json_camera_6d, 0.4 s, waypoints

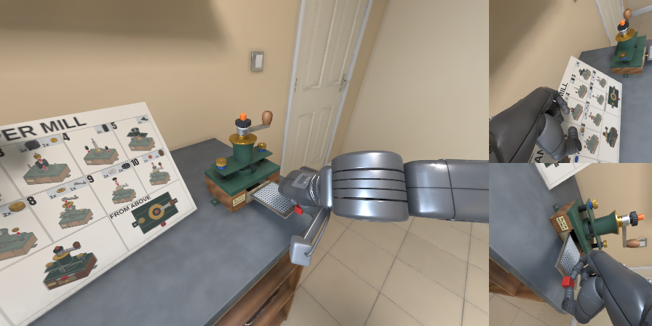R 132 101 411, 37 56 74, -64 -43 64, 6, tips 17 32 107, 18 61 109, 6 45 63, -10 43 56, -22 42 51. L -316 -42 184, -1 85 52, 0 52 -85, 14, tips 17 -27 106, 17 -68 108, 6 -44 74, -10 -40 66, -21 -39 59. Base. Head 0 17. Camera 364, 0 -85 -52
{"right": {"position": [0.132, 0.101, 0.411], "rotation": [-0.674, 0.712, -0.199, -0.640, -0.427, 0.638], "gripper": 0.006, "thumb": [0.017, 0.032, 0.107], "index": [0.018, 0.061, 0.109], "middle": [0.006, 0.045, 0.063], "ring": [-0.010, 0.043, 0.056], "little": [-0.022, 0.042, 0.051]}, "left": {"position": [-0.316, -0.042, 0.184], "rotation": [1.000, 0.003, 0.005, 0.003, 0.523, -0.853], "gripper": 0.014, "thumb": [0.017, -0.027, 0.106], "index": [0.017, -0.068, 0.108], "middle": [0.006, -0.044, 0.074], "ring": [-0.010, -0.040, 0.066], "little": [-0.021, -0.039, 0.059]}, "base": [0.000, 0.000, 0.000], "head": [-0.001, 0.297]}

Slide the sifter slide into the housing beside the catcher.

{"right": {"position": [0.124, 0.111, 0.410], "rotation": [-0.796, 0.602, -0.060, -0.472, -0.556, 0.684], "gripper": 0.000, "thumb": [0.017, 0.043, 0.101], "index": [0.021, 0.048, 0.101], "middle": [0.006, 0.045, 0.063], "ring": [-0.010, 0.044, 0.055], "little": [-0.021, 0.041, 0.051]}, "left": {"position": [-0.316, -0.042, 0.184], "rotation": [1.000, 0.005, 0.006, 0.003, 0.524, -0.852], "gripper": 0.016, "thumb": [0.017, -0.027, 0.106], "index": [0.017, -0.068, 0.108], "middle": [0.006, -0.044, 0.074], "ring": [-0.010, -0.040, 0.066], "little": [-0.021, -0.039, 0.059]}, "base": [0.000, 0.000, 0.000], "head": [0.000, 0.299]}
